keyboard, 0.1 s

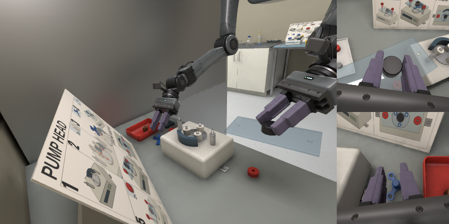R -83 320 585, -44 57 -69, -84 0 54, 26. L 191 196 326, -80 57 -18, -21 0 98, 33. Base. Camera 1199, -5 41 91, 99 12 0

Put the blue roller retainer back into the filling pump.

R> f5 L> x9
